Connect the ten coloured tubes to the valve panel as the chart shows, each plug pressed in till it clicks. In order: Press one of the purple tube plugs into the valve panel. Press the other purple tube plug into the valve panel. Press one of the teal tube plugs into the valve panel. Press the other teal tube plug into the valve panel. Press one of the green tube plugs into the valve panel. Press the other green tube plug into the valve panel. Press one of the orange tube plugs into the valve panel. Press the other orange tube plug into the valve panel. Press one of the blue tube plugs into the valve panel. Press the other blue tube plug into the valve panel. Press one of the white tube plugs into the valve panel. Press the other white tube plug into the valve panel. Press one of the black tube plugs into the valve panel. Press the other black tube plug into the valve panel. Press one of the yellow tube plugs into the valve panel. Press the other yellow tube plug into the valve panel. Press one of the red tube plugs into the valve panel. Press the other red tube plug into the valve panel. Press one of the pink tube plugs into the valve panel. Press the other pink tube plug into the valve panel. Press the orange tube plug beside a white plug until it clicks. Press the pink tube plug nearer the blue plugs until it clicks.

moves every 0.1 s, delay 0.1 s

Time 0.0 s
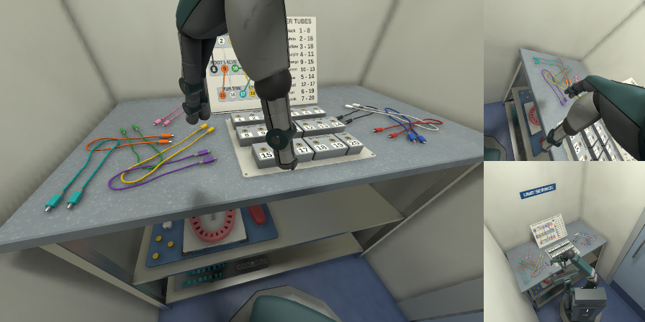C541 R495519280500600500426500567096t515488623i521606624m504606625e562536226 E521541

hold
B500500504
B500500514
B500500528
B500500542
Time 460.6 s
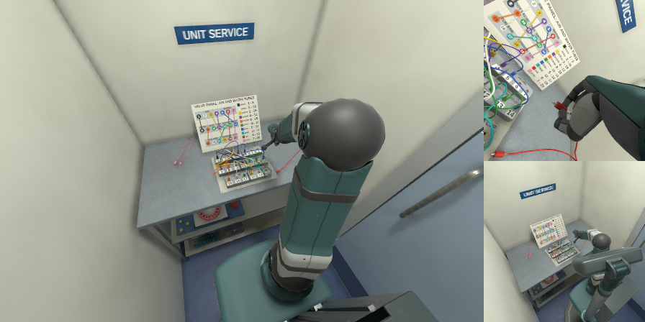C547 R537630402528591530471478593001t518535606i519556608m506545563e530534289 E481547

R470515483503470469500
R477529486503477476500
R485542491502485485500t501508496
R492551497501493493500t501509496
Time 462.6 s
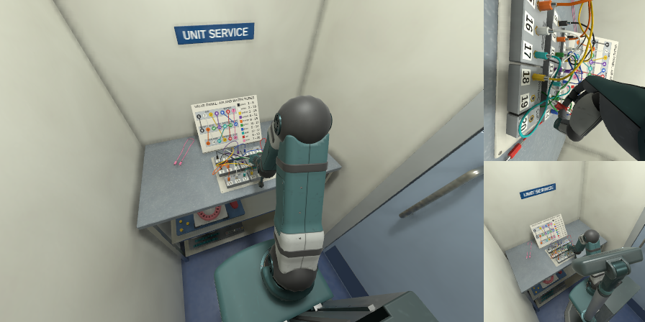C547 R524662395548570553426500567002t518534606i519556608m506545563e526543311 E481547

R501519499513496495500t500503499i501495498
R500524499515496494500
R500521498513497495500t500504498i501495497
R500516498509498497500t500506498i501494497
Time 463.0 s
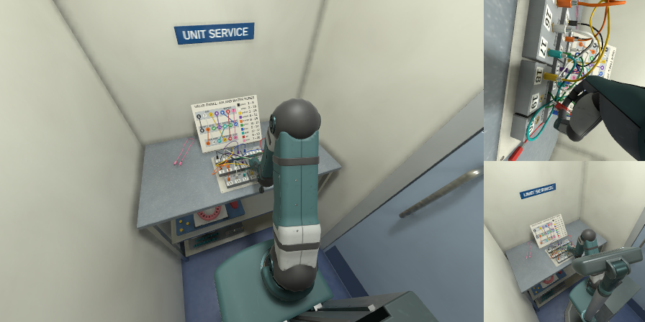C547 R524667395549559564423495563002t518534606i519556608m506545563e525550320 E481547

R500511499t500506497i501493496
R501506501t500507497
R501503501500500501500i502492496
R500501499496502503500
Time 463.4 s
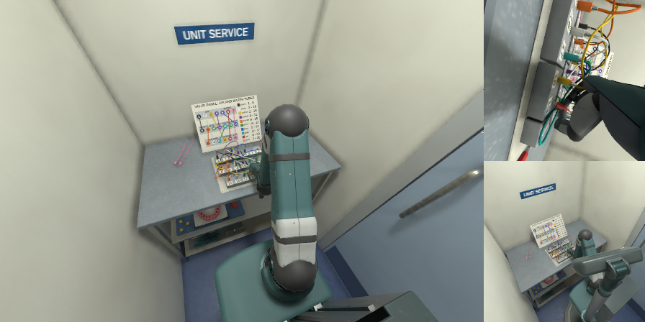C547 R524671395549553570422491562002t517534606i518556608m506545563e524556328 E481547

R499500497493503506500
R499500496491504508500
R499500496491505509500
R499499496491505508500
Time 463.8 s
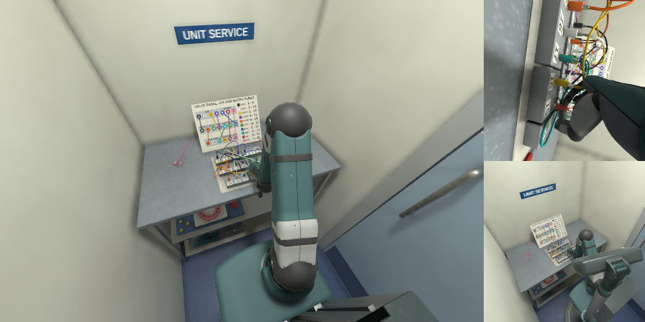C547 R523672394547562563425490565001t517534606i520556608m506545563e524553324 E481547

R498499496491505508500
R497499496491505508500
R497500496491505508500i500493496
R498500497494503505500t502506497
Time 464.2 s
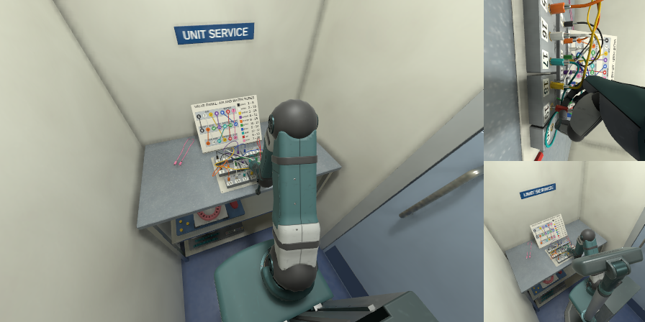C547 R523672392543574551431490572001t516534607i520556609m506545563e524549320 E481547

Ri500494497
Rt501504499i501495498m500500501
R500500500500500500500t501504498i501495497
Rt501506497i501493496m500500502
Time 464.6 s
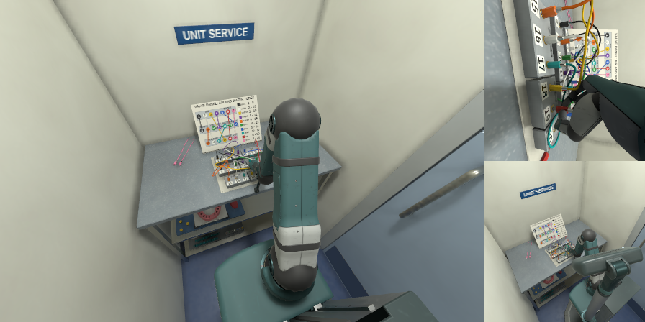C547 R522672391541579546433491574002t517534607i518556609m506545563e525548318 E481547

R500500500499500499500t502512494i502488493
R500500500498499499500t503518489i504483488
R500501500498499499500t504523485i504478483
R500503499m500500499
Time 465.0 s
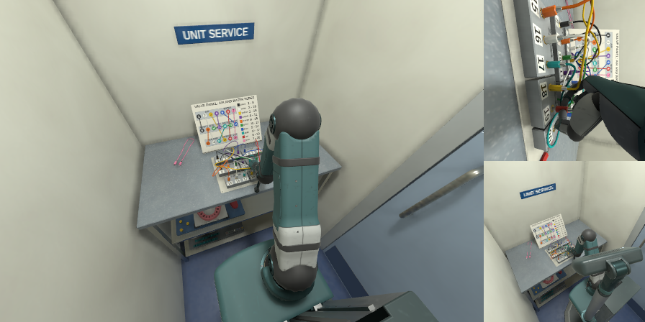C547 R522672391542579545433493574001t517535606i522556609m506545564e525547318 E481547

R500504499t504521487i503479484
R500506500t504518490i503482487m500500498
R500507500t504520488i504480485
R500509499t505522486i505478483
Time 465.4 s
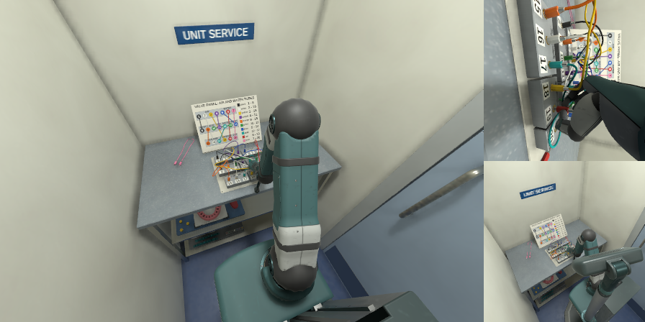C547 R522673391542579545433494574001t516535606i519557609m506545563e524548318 E481547

R501510499
R501510498i505477483
R501508499
R501507499499500500500
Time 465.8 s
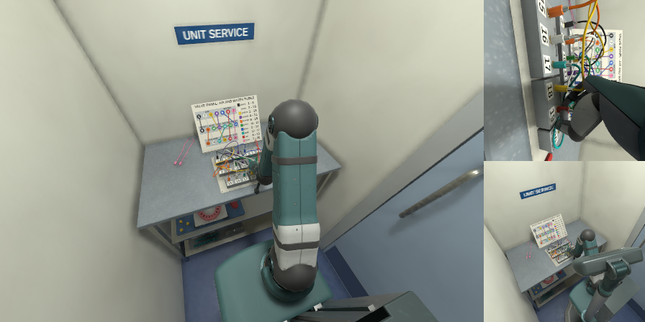C547 R522675391542579545433493574001t515535606i518557609m506545562e524549320 E481547

hold
hold
R501503499
R501501499i505478483
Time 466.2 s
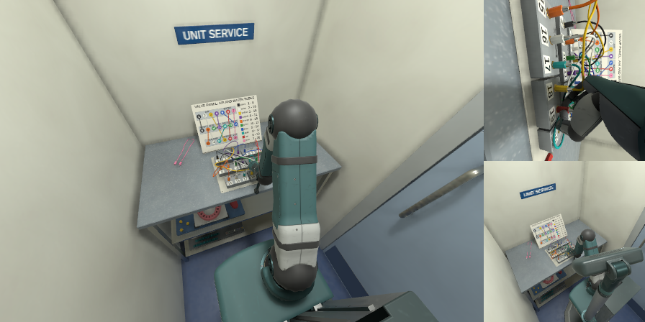C547 R522674391542579545433493574001t515535606i518557609m506545562e524549320 E481547

R501500499t504516491i503484488m500499503
Rt503504498i501498495m500498507
R501500499t502494501i499508498m500500508
Rt502492501i499509498m500501509
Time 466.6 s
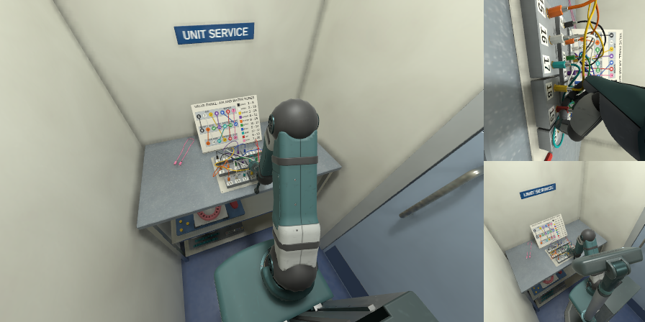C547 R522674391542579544433494574000t516535606i519558608m506543566e524549319 E481547

Rt501491502i498509500m500501509
Rt500496500i499505501m500500508
Ri500501500m500501506
Rt500501499i500499500m499501506
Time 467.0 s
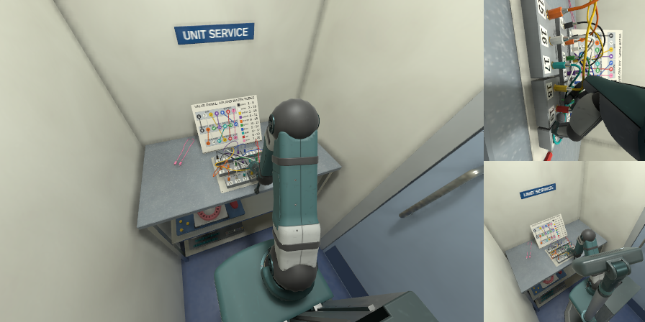C547 R522674390542579545433494574013t518527607i517567608m507543573e524548319 E481547

hold
hold
hold
Rm500501503
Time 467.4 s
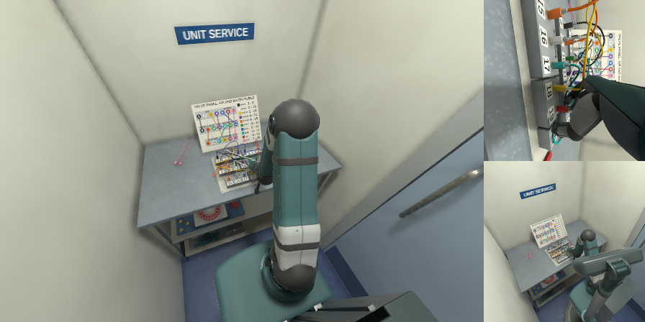C547 R522674390542579545433494574012t518528607i518566608m506543575e524548319 E481547

R498497499
R493488493500498500500
R489475489500497500500t499497500i499503500
R488462487500497500500m500500499
